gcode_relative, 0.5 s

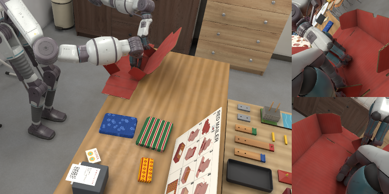R 733 -33 22, -1 0 -100, 3 100 0, 43, tips 22 23 153, 31 87 154, 6 87 154. L 760 127 85, 32 0 -95, 0 100 0, 0, tips 20 -46 152, 32 -63 155, 7 -64 152. Base. Camera 1075 -1407 1050, -14 73 -66, 97 25 8

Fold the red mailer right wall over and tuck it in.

T1 G91 G1 X0.0 Y0.0 Z0.0 A0.0 B0.0 C0.0 S28.5
T1 M100 (middle) 0.0 1.1 0.0
T2 G91 G1 X-38.4 Y0.3 Z-26.3 A-0.2 B-12.7 C0.1 S0.0
T2 M100 (thumb) 1.6 -0.6 0.1
